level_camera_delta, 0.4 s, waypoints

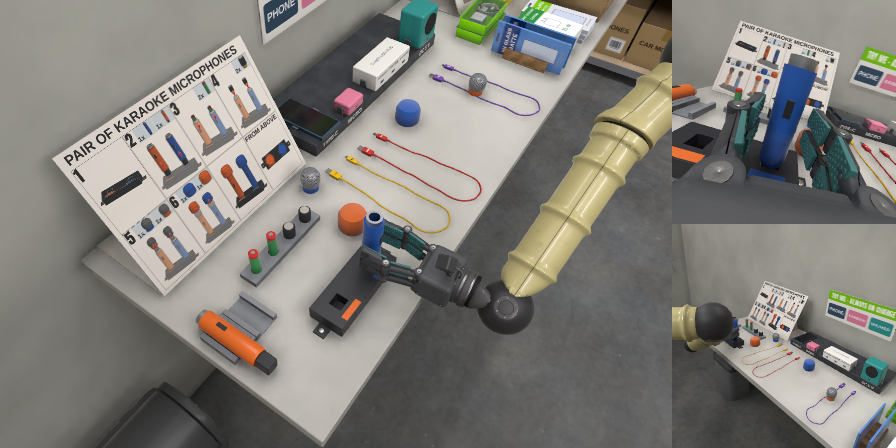R 81 720 519, -86 -1 52, 52 1 86, 56. Base. Camera 815, 1 79 62, 100 -1 0

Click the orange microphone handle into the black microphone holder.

R519496489 B500500500
